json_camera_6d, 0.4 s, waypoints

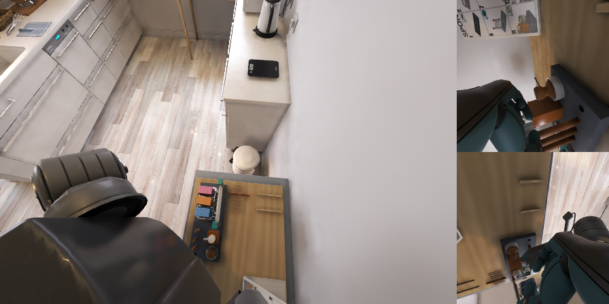R -107 542 452, 54 -69 49, -56 14 82, 9, tips 18 30 107, 18 64 108, 7 44 74, -10 40 66. L -151 439 649, 6 -68 73, -100 -5 3, 9, tips 18 -30 106, 18 -64 108, 6 -43 74, -10 -40 66. Base. Camera 886, 0 -39 -92
{"right": {"position": [-0.107, 0.542, 0.452], "rotation": [0.632, 0.712, 0.304, -0.555, 0.143, 0.819], "gripper": 0.009, "thumb": [0.018, 0.030, 0.107], "index": [0.018, 0.064, 0.108], "middle": [0.007, 0.044, 0.074], "ring": [-0.010, 0.040, 0.066]}, "left": {"position": [-0.151, 0.439, 0.649], "rotation": [-0.020, 0.732, 0.681, -0.998, -0.054, 0.028], "gripper": 0.009, "thumb": [0.018, -0.030, 0.106], "index": [0.018, -0.064, 0.108], "middle": [0.006, -0.043, 0.074], "ring": [-0.010, -0.040, 0.066]}, "base": [0.000, 0.000, 0.000]}

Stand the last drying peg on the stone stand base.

{"right": {"position": [-0.106, 0.542, 0.452], "rotation": [0.632, 0.712, 0.305, -0.555, 0.143, 0.819], "gripper": 0.009, "thumb": [0.018, 0.029, 0.106], "index": [0.018, 0.064, 0.108], "middle": [0.007, 0.044, 0.073], "ring": [-0.010, 0.040, 0.066]}, "left": {"position": [-0.125, 0.435, 0.615], "rotation": [0.003, 0.853, 0.523, -0.931, -0.189, 0.313], "gripper": 0.008, "thumb": [0.018, -0.030, 0.106], "index": [0.018, -0.063, 0.108], "middle": [0.006, -0.043, 0.074], "ring": [-0.010, -0.040, 0.066]}, "base": [0.000, 0.000, 0.000]}
